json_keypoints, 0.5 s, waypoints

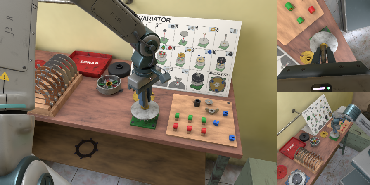R 531 87 82, 0 0 -100, -99 17 0, 18. Camera 72 -212 578, 63 44 -64, 56 -83 -2
{"arm": {"points": [530.3, 86.5, 202.5, 549.1, 83.3, 82.5, 512.0, 89.8, 82.4]}}

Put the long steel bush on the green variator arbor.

{"arm": {"points": [530.3, 86.7, 200.5, 555.9, 82.6, 80.5, 505.0, 91.5, 80.5]}}
